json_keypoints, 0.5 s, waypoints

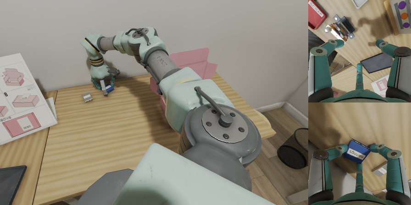R 591 -469 818, 0 0 -100, 25 97 0, 58, tips 0 -40 146, 31 18 146, -31 17 146. L 432 255 940, 0 -1 -100, 77 64 0, 86, tips 0 51 147, 43 -25 147, -44 -26 147. Base. Head -60 46. Camera 66 -70 1344, 34 -60 -72, -87 -50 0
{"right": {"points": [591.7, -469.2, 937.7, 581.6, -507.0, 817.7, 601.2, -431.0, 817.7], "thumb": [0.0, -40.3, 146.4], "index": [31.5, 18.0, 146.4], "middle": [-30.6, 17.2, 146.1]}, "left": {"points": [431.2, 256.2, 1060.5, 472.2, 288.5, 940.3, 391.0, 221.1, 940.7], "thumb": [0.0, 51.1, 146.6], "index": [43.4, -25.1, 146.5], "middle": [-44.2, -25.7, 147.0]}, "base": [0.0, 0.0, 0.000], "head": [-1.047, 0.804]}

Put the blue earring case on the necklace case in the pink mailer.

{"right": {"points": [581.5, -465.9, 1030.4, 574.4, -497.2, 910.5, 589.5, -435.4, 910.4], "thumb": [0.0, -27.8, 143.5], "index": [14.5, 8.8, 140.7], "middle": [-14.8, 8.5, 140.6]}, "left": {"points": [430.9, 255.9, 1060.7, 472.0, 288.3, 940.4, 390.6, 220.7, 940.9], "thumb": [0.0, 50.1, 146.6], "index": [42.9, -25.3, 146.5], "middle": [-44.9, -26.2, 147.0]}, "base": [-0.1, -0.3, 0.000]}
